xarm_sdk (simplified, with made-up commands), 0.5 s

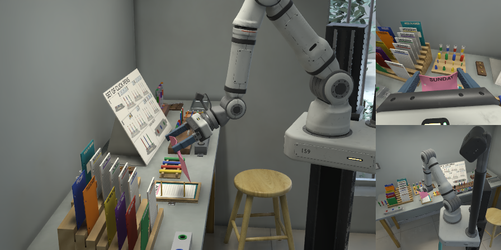R 412 -409 971, 57 -67 -47, -76 -65 1, 93. Base. Camera 1722 303 1531, -85 -43 -32, -45 89 0
arm.set_servo_cartesian([411.6, -409.1, 971.2, 179.0, -62.3, -48.4])
arm.set_gripper_position(716)
base.move(0.0, 0.0, 0.0)

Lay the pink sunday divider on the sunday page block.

arm.set_servo_cartesian([421.8, -438.6, 911.3, 185.4, -43.1, -58.3])
arm.set_gripper_position(713)
base.move(0.2, 0.0, 0.0)
